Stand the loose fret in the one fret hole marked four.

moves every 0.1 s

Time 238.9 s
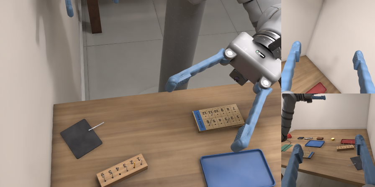C554 R472633424548507412412498452124e449670553 L527599311432507427428477566124e615662381

L500500500500500500461
L495505501503501501500
L486514503509502502500
L472528505518504505500
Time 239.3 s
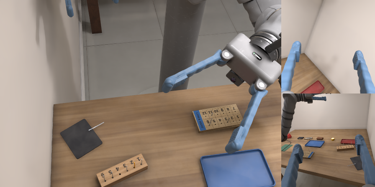C554 R472633424548507412412498452124e449670553 L525602311430510429429472565122e615662381

L457542509528507507500
L446551514534508508500e492490483
L441555519538508507500e490487479
L440555525539507505500e488484476
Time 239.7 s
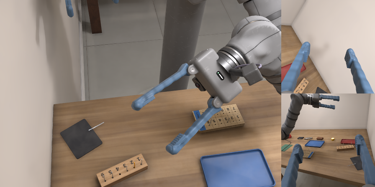C554 R472633424548507412412498452124e449670553 L507619316423529443439442553085e613659376

L441554529539506503500e488480473
L443553535538505500500e487475471
L445552540537505498500e484472469
L447551545537504495500e480468466
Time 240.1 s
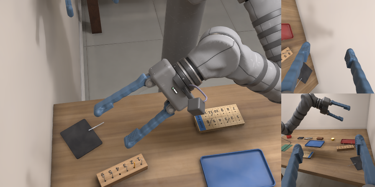C554 R472633424548507412412498452124e449670553 L487637328420549465441423526085e608652367

L450550549536502492500e473468466
L455549552535500488500e464470467
L459550555533498484500e453481472
L465550557532496480500e442493478
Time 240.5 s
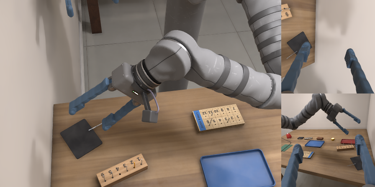C554 R472633424548507412412498452124e449670552 L471654346429570489430428494085e597643356

L470552559529493476500e432502485
L479550557525489472500e428503490
L487547552520486468500
L499539541514482465500
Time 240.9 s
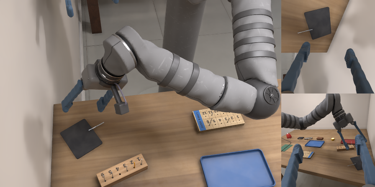C554 R472633424548507412412498452124e449670552 L464671365456590505415460467085e573643352

L510531527506479464500
L517528513500479468500
L517533504496481474500
L510537502496487482500
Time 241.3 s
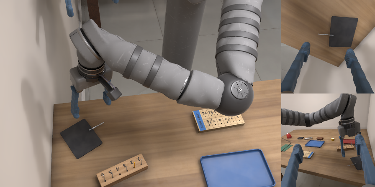C554 R472633424548507412412498452124e449670553 L469682370490600499416491446085e555637350

L502537504
L497528505
hold
hold
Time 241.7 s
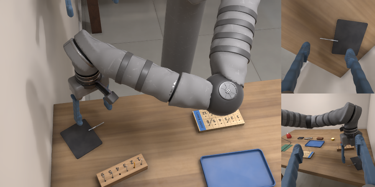C554 R472633424548507412412498452124e449670553 L469691371496600497418495443085e551640352

hold
L500501500500500500476
L500505499500499500500
L501510498e502509504
L501518496
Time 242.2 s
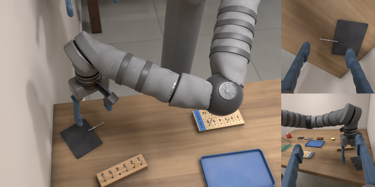C554 R472633424548507412412498452124e449670553 L469692371496600497418495442081e551641352

L501524494500499500500
L501525495
L501519496
L500511497
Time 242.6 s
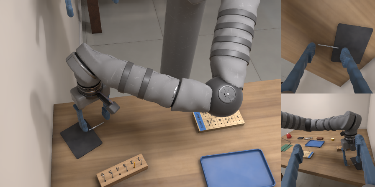C554 R472633424548507412412498452124e449670553 L469700369497600497419496442061e553646355

hold
hold
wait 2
L501502500
L501504500
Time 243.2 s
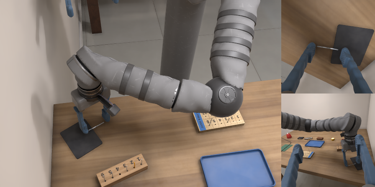C554 R472633424548507412412498452124e449670553 L469701369496600497419495442061e553646355

L501506500
L500506500
L500507501
L500507500
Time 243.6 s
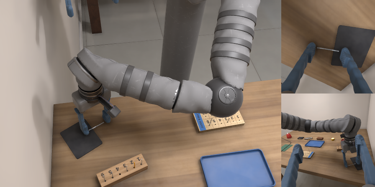C554 R472633424548507412412498452124e449670553 L469703369496600497419495442061e553647355

L501507500
L501506500
L500500500
hold
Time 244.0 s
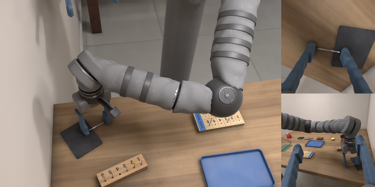C554 R472632424548507412412498452124e449670553 L469704369496600498419496442061e553648356

hold
hold
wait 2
L501500500500499501487
hold
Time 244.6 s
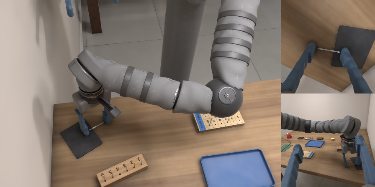C554 R472633424548507412412498452124e449670553 L469704369496600497419495441061e554648355

hold
hold
hold
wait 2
L500497500499500500495
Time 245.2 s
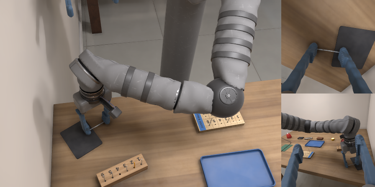C554 R472633424548507412412498452124e449670553 L470704369496600497419495441052e554648355

L500492500
L500481500
L500475500
L500479500
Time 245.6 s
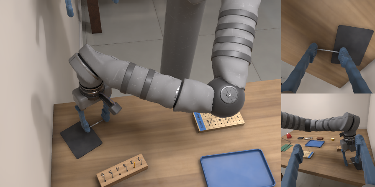C554 R472633424548507412412498452124e449670553 L470699369495600496419494441052e554645354

hold
L500497500
hold
hold
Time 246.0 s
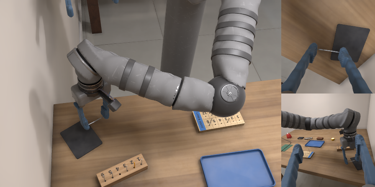C554 R472633424548507412412498452124e449670553 L470697369496600496419494441052e553643353

L506494495501501500500
L514488490501502499500
L527478480501504499500
L537474473501506498500
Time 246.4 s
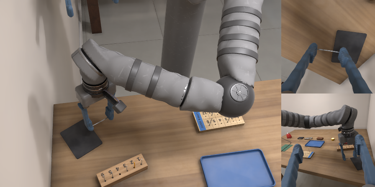C554 R472633424548507412412498452124e449670553 L475692365496600497418495444052e557640351

L546477465502507498500
L552485461502508497500e551479491
L554494460502508497500
L553499461502508497500
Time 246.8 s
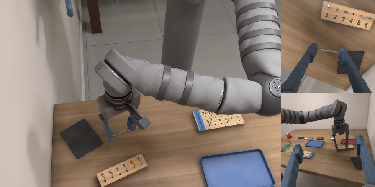C554 R472632424548507412412498452124e449670553 L492687352498600500413498451052e574633347

L544501467501507498500
L533502475501505498500
L519501486
hold
